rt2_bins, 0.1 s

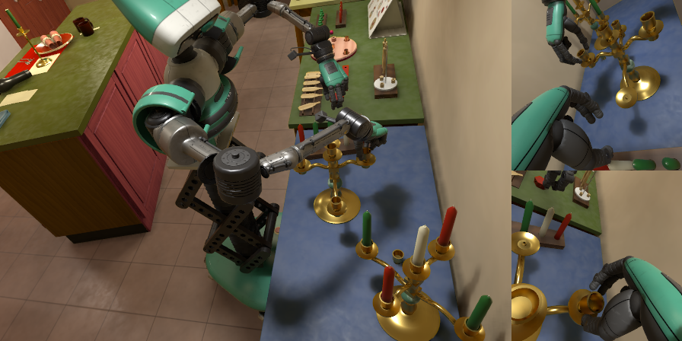R 509 -61 252, 0 0 -100, 43 90 0, 36, tips 15 21 125, 24 72 125, 6 72 125, -10 40 66, -21 39 59. L 399 166 274, 0 1 -100, -50 87 1, 42, tips 16 -18 124, 23 -75 125, 6 -75 125, -10 -40 66, -21 -39 60. Base. Camera 503 -861 1022, -29 65 -70, 96 20 -22

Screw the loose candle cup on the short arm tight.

0 128 128 128 128 128 167 160 128 128 128 128 128 128 128 128 128 128 128 128 128 128 128 128 128 128 128 128 128 143 128 128 128 128 128 128 128 128 128 128 128 128 128 128 128 128 128 128
